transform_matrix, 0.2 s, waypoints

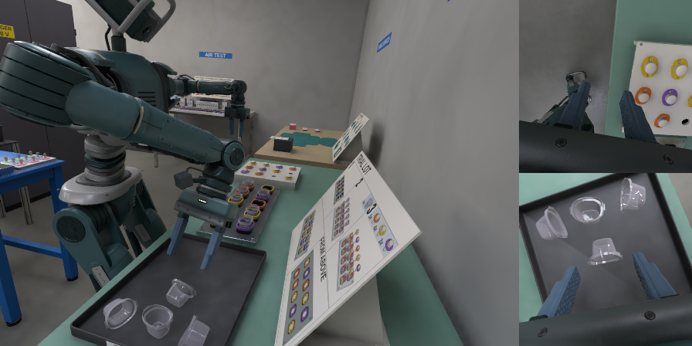R 341 -404 88, -24 -42 -87, -93 36 8, 66. L 330 449 173, 0 1 -100, 94 -35 -1, 38. Base. Camera 468 -856 414, -1 95 -31, 100 3 7
right matrix: -0.279 -0.930 -0.241 0.341 -0.831 0.359 -0.424 -0.404 0.481 0.082 -0.873 0.088; gripper: 0.066
left matrix: 0.353 0.936 -0.002 0.330 0.935 -0.353 0.013 0.449 0.011 -0.007 -1.000 0.173; gripper: 0.038
base: 0.000 0.000 0.000

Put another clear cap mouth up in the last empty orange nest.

right matrix: -0.273 -0.929 -0.251 0.336 -0.819 0.362 -0.446 -0.419 0.505 0.084 -0.859 0.077
left matrix: 0.353 0.936 -0.003 0.330 0.935 -0.353 0.013 0.449 0.012 -0.007 -1.000 0.173
base: 0.000 0.000 0.001
